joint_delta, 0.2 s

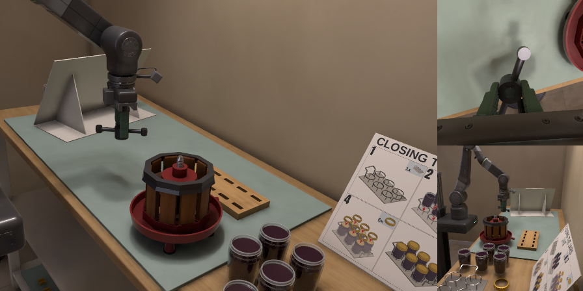R joints -3 23 103 0 54 17, 451 -43 179, 0 0 -100, -24 -97 0, 33. Torso joints 520. Base. Camera -44 -929 600, 63 66 -40, 75 -66 10

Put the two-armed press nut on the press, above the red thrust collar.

R576496469500536504490 B500500500
